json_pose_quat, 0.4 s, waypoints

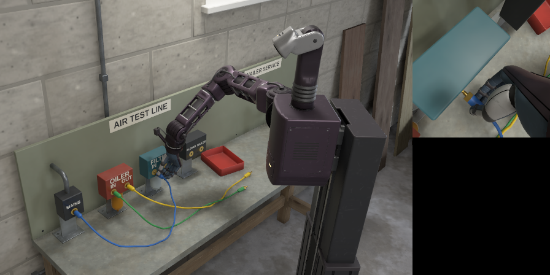R 462 -333 139, 54 38 -75, -43 -64 -64, 9, tips 13 27 105, 16 49 106, 3 48 106, -12 42 103, -23 42 92. Base. Camera 347 1103 1096, -3 -87 -48, -100 2 3
{"arm": {"position": [0.462, -0.333, 0.139], "rotation": [0.289, -0.882, 0.313, -0.203], "gripper": 0.009, "thumb": [0.013, 0.027, 0.105], "index": [0.016, 0.049, 0.106], "middle": [0.003, 0.048, 0.106], "ring": [-0.012, 0.042, 0.103], "little": [-0.023, 0.042, 0.092]}, "base": [0.000, 0.000, 0.000]}

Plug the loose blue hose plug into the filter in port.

{"arm": {"position": [0.473, -0.344, 0.141], "rotation": [0.288, -0.881, 0.314, -0.206], "gripper": 0.000, "thumb": [0.022, 0.077, 0.066], "index": [0.015, 0.017, 0.087], "middle": [0.005, 0.029, 0.096], "ring": [-0.011, 0.038, 0.102], "little": [-0.023, 0.040, 0.092]}}
